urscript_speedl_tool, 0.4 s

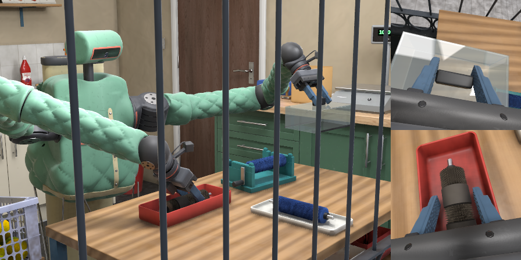R -17 483 1470, 47 73 49, 72 0 -69, 53. L 425 270 1833, 44 72 -54, -78 0 -63, 52. Base. Camera 522, 0 20 98, 100 1 0

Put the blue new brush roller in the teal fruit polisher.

speedl(in_tool([0.140, 0.020, -0.136, -0.08, 0.00, 0.08]), a=5) # right
rq_move(132) # right
speedl(in_tool([0.000, 0.000, -0.001, 0.00, 0.00, 0.00]), a=5) # left
rq_move(158) # left
set_base([0.000, 0.000, 0.000])
